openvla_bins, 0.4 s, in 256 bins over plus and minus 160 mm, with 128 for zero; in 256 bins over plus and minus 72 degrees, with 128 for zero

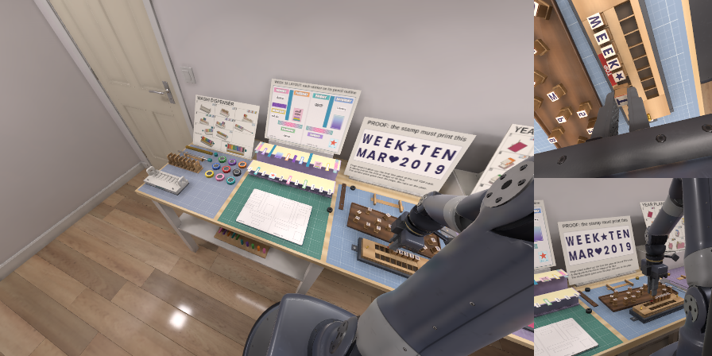R 443 231 622, 0 69 73, -44 65 -62, 14. Base. Camera 686, 0 -69 -72

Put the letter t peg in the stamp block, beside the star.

125 136 135 128 123 123 0 128 128 128
